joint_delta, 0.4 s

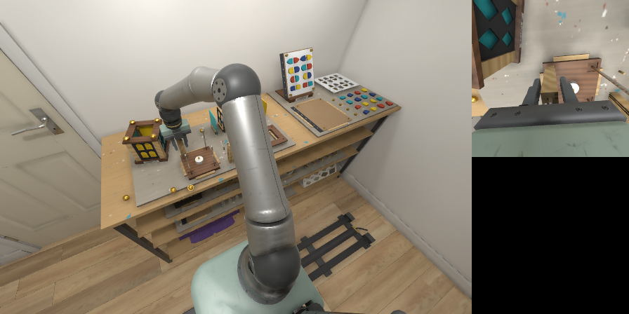R joints 12 40 32 88 -23 59 26, 606 95 106, 0 1 -100, 0 -100 -1, 36. Torso joints 527. Base. Camera 2 116 674, 58 -29 -76, -44 -90 0

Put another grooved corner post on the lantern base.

R504475508480517542488500
